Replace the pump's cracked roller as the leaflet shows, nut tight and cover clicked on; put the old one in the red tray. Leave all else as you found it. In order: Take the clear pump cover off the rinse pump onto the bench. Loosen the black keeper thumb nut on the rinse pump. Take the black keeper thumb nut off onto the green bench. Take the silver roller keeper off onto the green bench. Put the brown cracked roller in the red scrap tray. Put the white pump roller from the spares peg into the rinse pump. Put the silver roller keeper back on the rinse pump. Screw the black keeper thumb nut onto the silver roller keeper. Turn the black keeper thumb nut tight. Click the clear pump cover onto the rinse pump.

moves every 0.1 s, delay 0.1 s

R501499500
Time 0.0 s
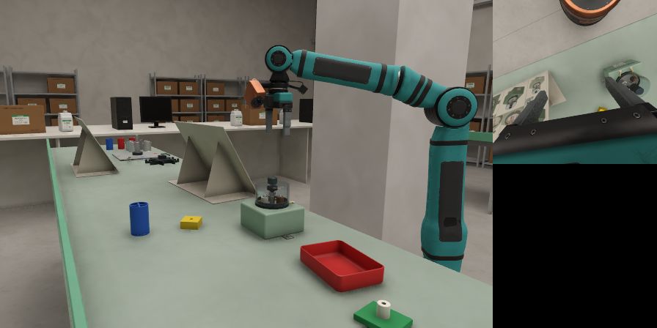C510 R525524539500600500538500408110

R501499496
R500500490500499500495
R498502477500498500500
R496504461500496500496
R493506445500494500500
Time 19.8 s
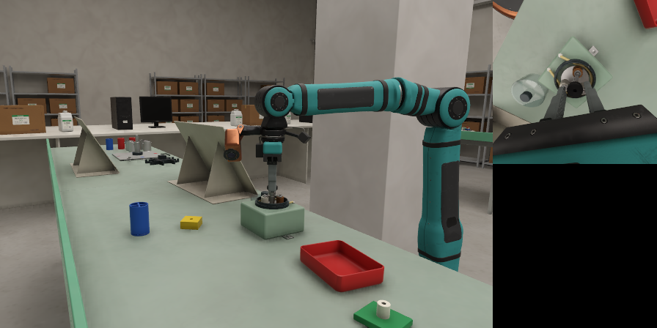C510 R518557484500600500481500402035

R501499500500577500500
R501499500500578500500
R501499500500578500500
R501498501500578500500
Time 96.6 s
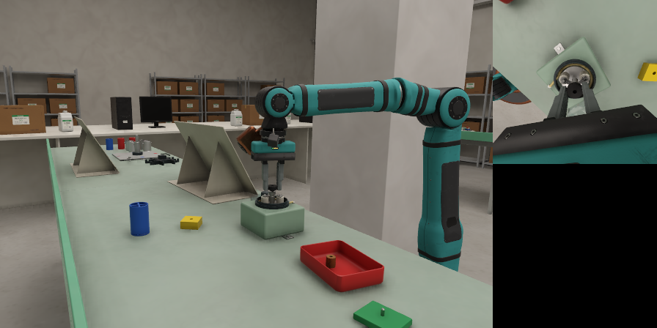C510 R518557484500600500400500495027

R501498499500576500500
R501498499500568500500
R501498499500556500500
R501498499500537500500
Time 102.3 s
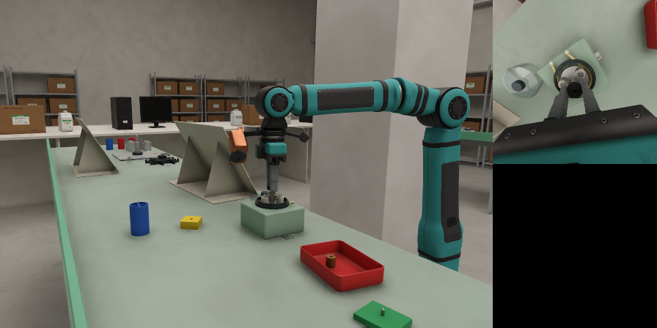C510 R518557483500600500505500400026

R502498499500578500500
R502498499500577500500
R502498499500577500500
R502498499500577500500
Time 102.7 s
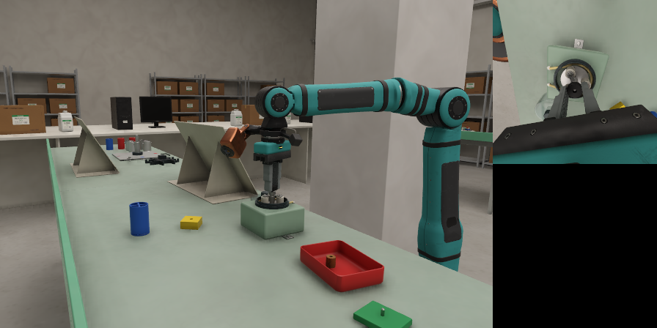C510 R518557484500600500429500430026

R502498499500578500500
R501498499500578500500
R501498499500578500500
R501498499500576500500
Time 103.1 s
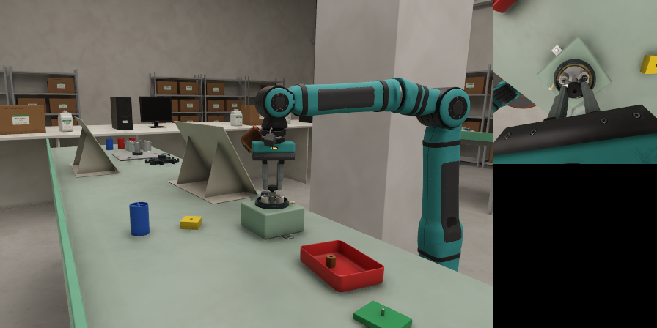C510 R518557484500600500400500505026

R501498499500567500500
R501498499500555500500
R501498499500536500500
R501498499500520500500
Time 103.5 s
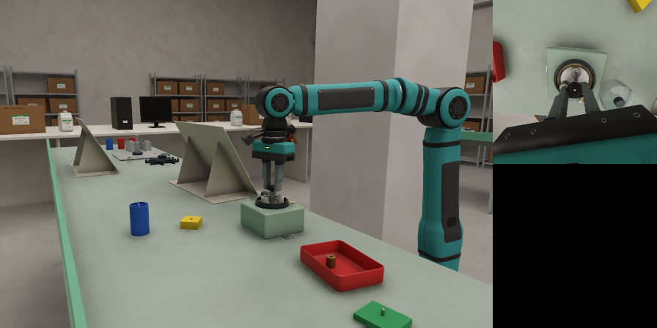C510 R518557484500600500431500572026

hold
hold
hold
hold
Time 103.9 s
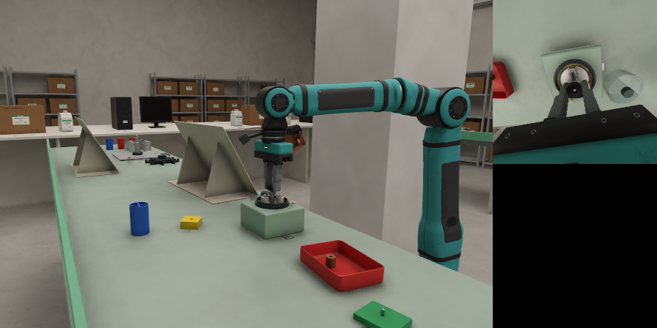C510 R518557484500600500445500583026

R501498499500476500510
R501498499500453500509
R501498499500433500500
R501499500500425500500
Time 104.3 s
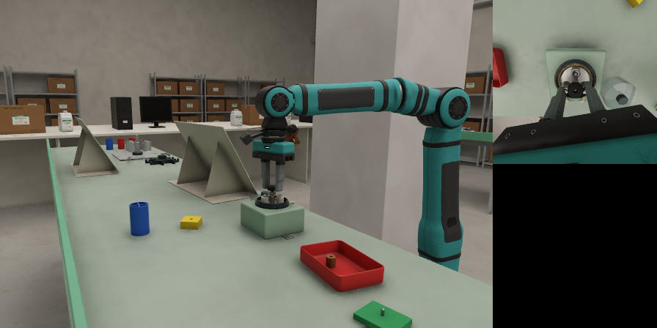C510 R518557483500600500425500566035

R501499500500423500500
R501499500500423501500
R501499500500423501500
R501498500500423501500
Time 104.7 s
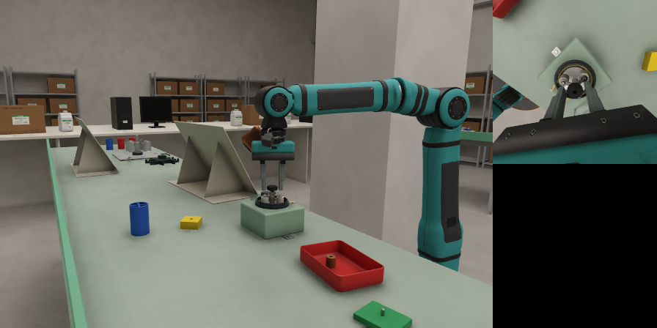C510 R518557483501600500401501490035

R501498501500422501500
R501499501500422500500
R501499501500422500500
R502499500500423500500
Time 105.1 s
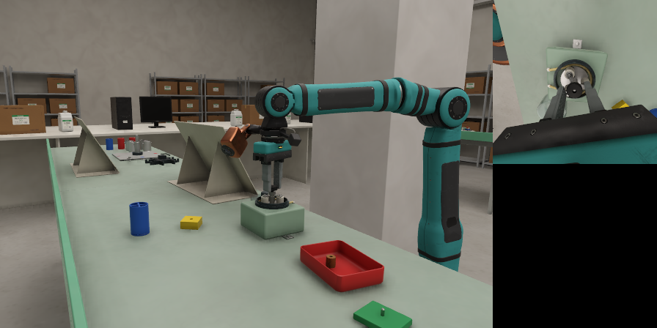C510 R518557483500600500441500419035

R501499500499423500500
R501499500499423500500
R501499500499422500500
R501499500500422500500
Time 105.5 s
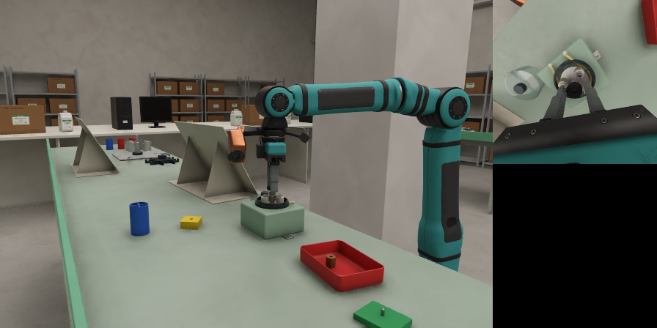C510 R518557483500600500520500402035

R501499500500422500500
R501499500500423500500
R501499500500423500500
R501499500500423500500
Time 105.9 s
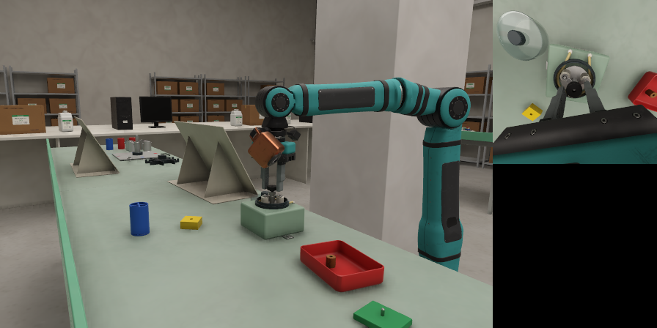C510 R518557483500600500586501450035

R501498501500422499500
R501499501500422499500
R501499501500422499500
R501499500500423500500
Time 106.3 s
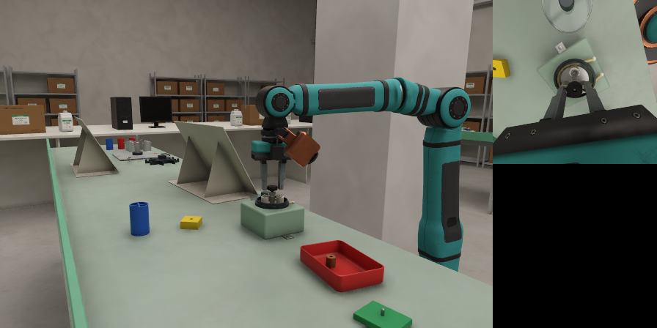C510 R518557483500600500595500530035

R501499500500423500500
R501499500500425500500
R501499500501433500500
R501499500501444500500
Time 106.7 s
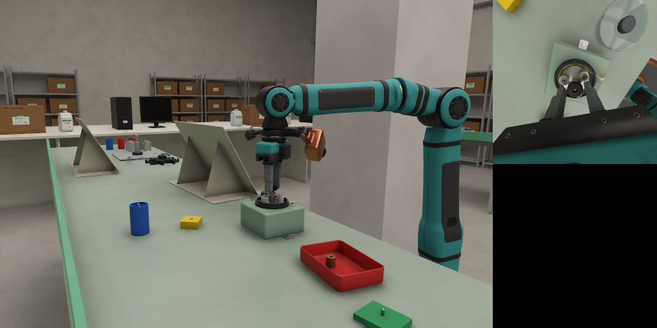C510 R518557483500600499542501591035

R501498500501463500500
R501499500500484500465
R501499500500516500500
R501499500500544500500
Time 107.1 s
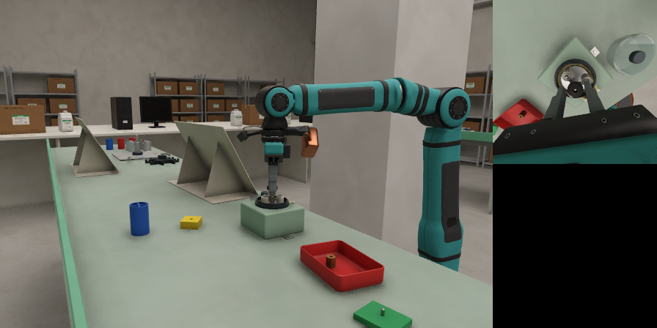C510 R518557483500600500505500600027

R501499499500564500500
R501499499500574500500
R501499499500577500500
R501499500500578500500
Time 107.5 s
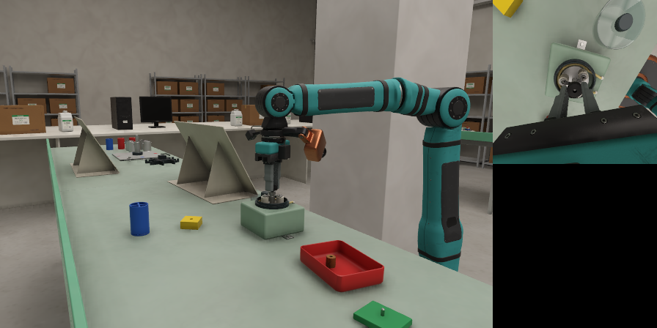C510 R518557483500600500563500577025

R501499500500578500500
R501499500500578500500
R501499500500578500500
R501499499500578501500
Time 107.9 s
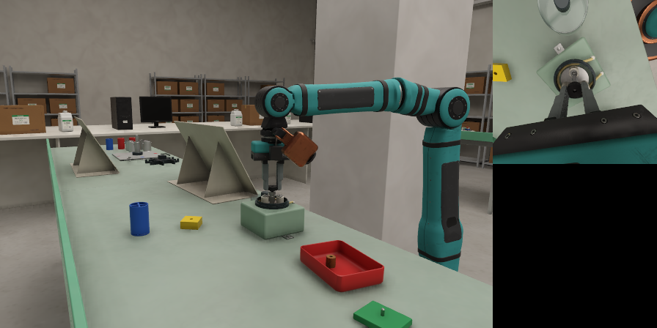C510 R518557483500600500600500505025

R501499499500578501500
R501499499500577501500
R501499499500577501500
R501498500500577501500
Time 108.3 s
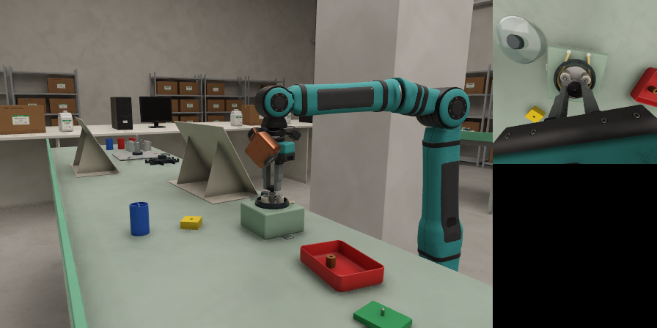C510 R518557483501600500570500429025

R502498500500578501500
R502498499500578501500
R502498499501578500500
R502498499500578500500
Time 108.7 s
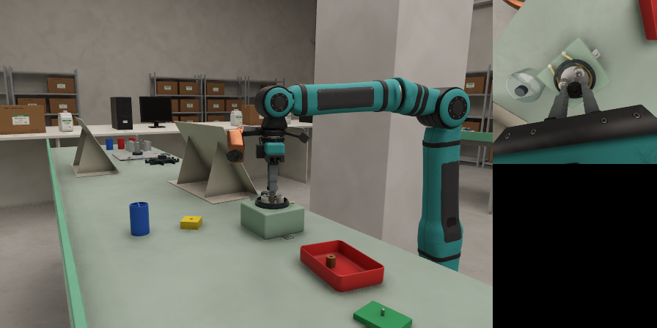C510 R518557484500600500495500400025

R502498499500578500500
R502498499500578500500
R502498499500577500500
R501498499500573500500
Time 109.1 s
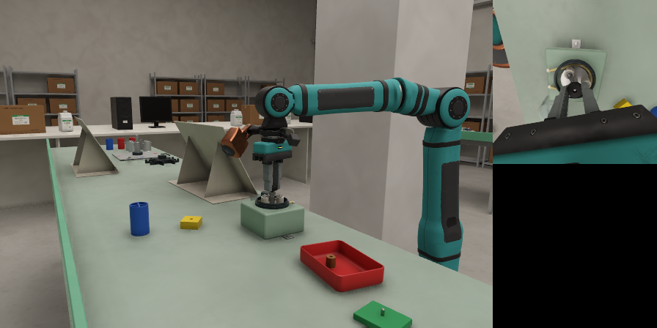C510 R518557484500600500424500436025

R501498500500555500500
hold
hold
hold
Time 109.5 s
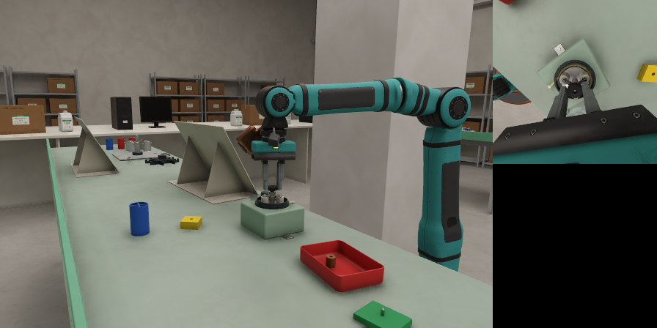C510 R518557483500600499401500486027

hold
hold
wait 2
R501499500500523500500
R501499500500542500500
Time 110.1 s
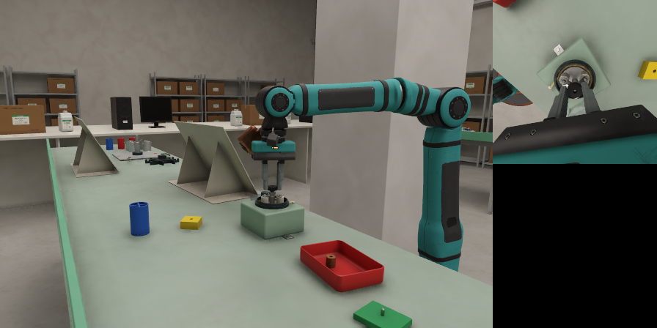C510 R518557483500600500401500488027

R501499500500543500500
hold
hold
hold
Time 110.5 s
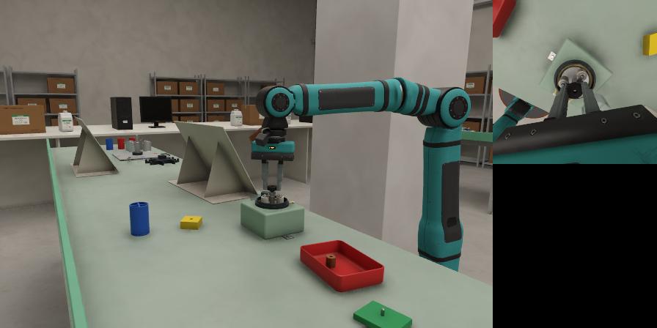C510 R518557483499600500403499523026

hold
hold
R502499500500525500500
R502499500500543499500
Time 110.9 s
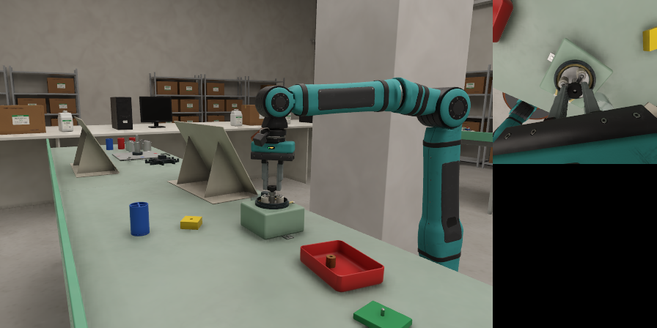C510 R518557483500600500403500526026

R502499500500544499500
R502499500500529499500
hold
R502499500500505500500
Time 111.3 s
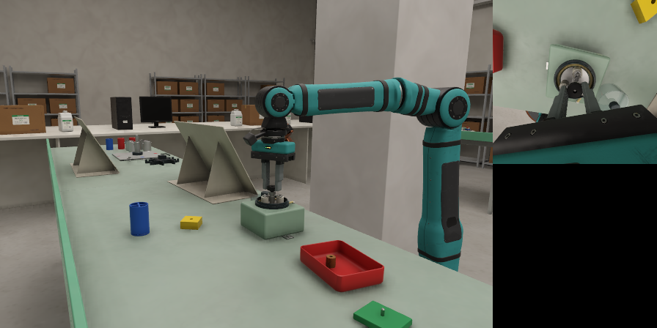C510 R518557483500600500420500560027

hold
hold
hold
R502499500500477500510
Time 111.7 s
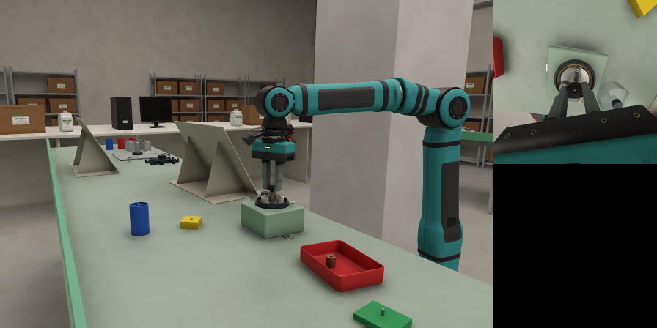C510 R518557483500600500422500563027

R502499500500454500509
R501499500500433500500
R501499500500426500500
R500499500500425500500
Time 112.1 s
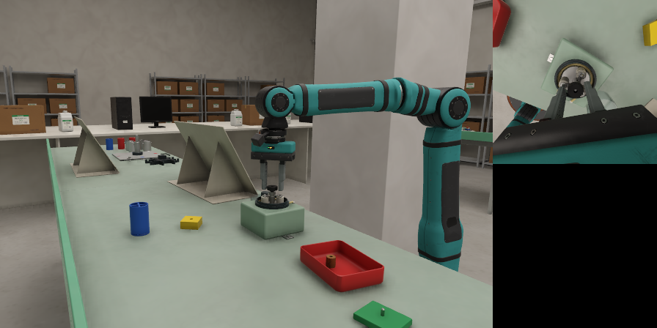C510 R518557483500600500402500522036

R501498500500430500500
R501498500500449501500
R501498500500474501465
R501499500500511501500
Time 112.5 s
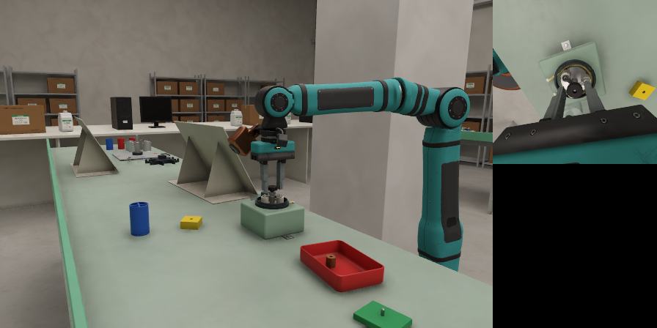C510 R518557483500600500411500454032

R501499500500542500500
R501499500500564500500
R501499500500570500500
R501499500500553500500
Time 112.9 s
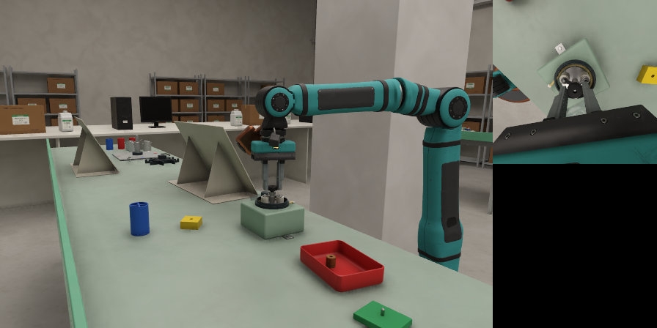C510 R518557483500600500400500491027

R501499500500531500500
hold
hold
hold
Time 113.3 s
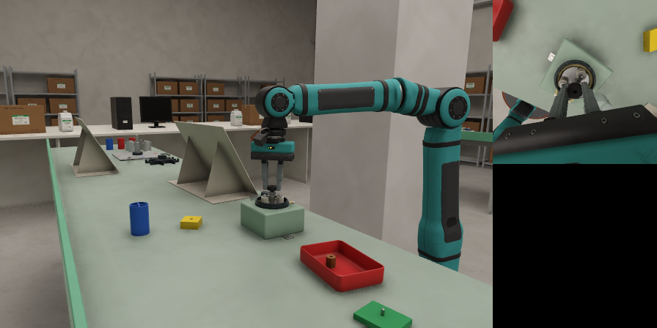C510 R518557483500600500403500526026

hold
R502499501500502500512
hold
hold
hold
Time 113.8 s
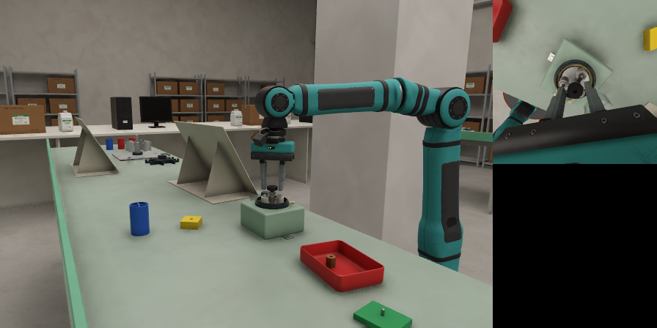C510 R518557483500600500404500527038

R501497500
R501491500500499500500
R501485502500496500500
R500483508500490500503
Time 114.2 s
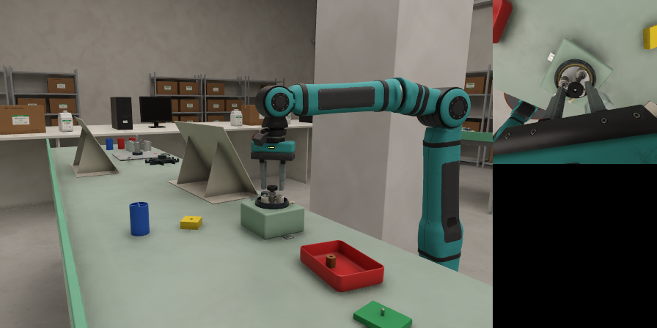C510 R518557483500600500404500528038

R500486515500483500500
R500491521500478500500
R500496524500475500500
R499499525500474500500
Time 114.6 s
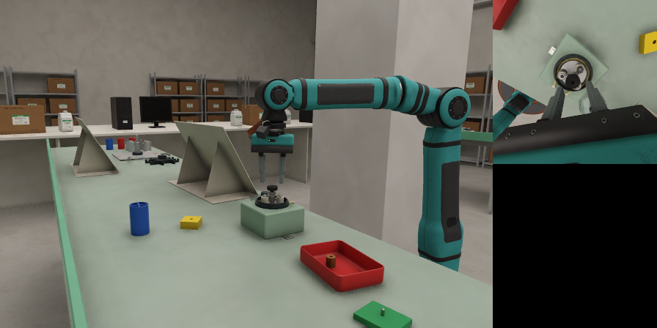C510 R518552487500600500401500514041

R499501526500474500503
R499503526500474500500
R500504526500474500500
R500504526500474501500
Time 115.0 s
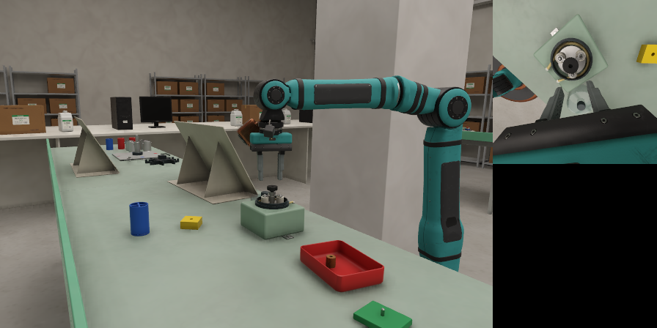C510 R517553495500600500401500485044

R500504526500474501500
R500505526500474501500
R500506525500474500504
R500507525501475500500
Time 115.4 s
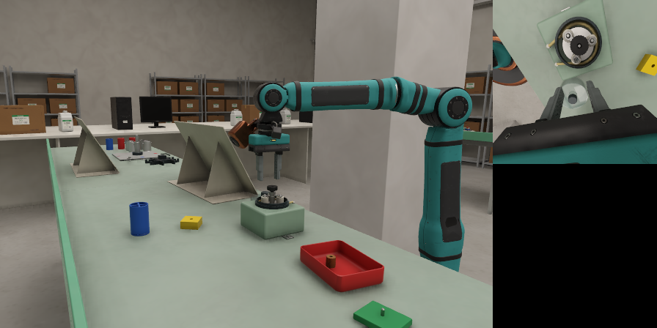C510 R516554503500600500409500458044

R500508524501475500500
R500508524500475501500
R500509524500474501500
R500510523500474500500
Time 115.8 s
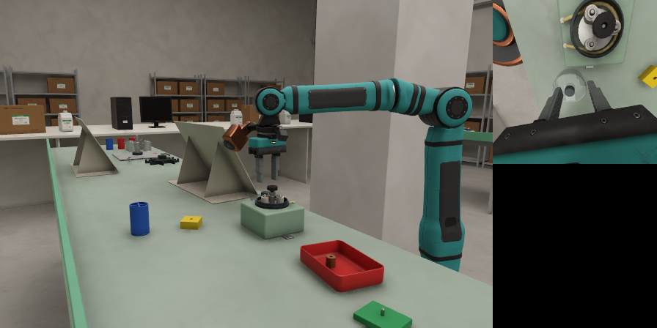C510 R516557510500600500424500435048

R500512522500475500503
R500515517500477500500
R500516513500481500500
R501512508500487501500
